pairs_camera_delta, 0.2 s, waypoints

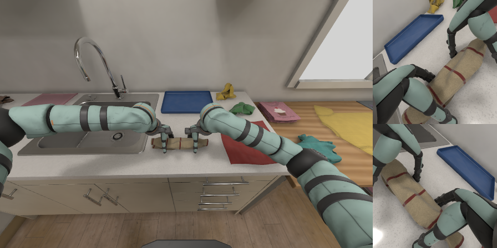R 25 83 539, -17 86 48, -19 -51 84, 81, tips 13 -10 103, 18 87 105, 3 88 106. L -78 83 538, 17 86 48, -19 51 -84, 81, tips 13 9 104, 18 -88 105, 3 -89 106. Base. Head 0 35. Camera 1364, 0 -73 -68

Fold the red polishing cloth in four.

R: position x=+0 y=+4 z=-3 rotation rx=-0.1 ry=+0.0 rz=+0.0 thumb thumb_x=+0 thumb_y=+1 thumb_z=+0 index index_x=+0 index_y=+1 index_z=+0 middle middle_x=+0 middle_y=+0 middle_z=+0 | L: position x=+0 y=+4 z=-3 rotation rx=-0.1 ry=+0.0 rz=+0.0 grip=-1 thumb thumb_x=+0 thumb_y=+0 thumb_z=+0 index index_x=+0 index_y=+0 index_z=+0 middle middle_x=+0 middle_y=+0 middle_z=+0 | base forward=+0 left=+0 turn_left=+0.0
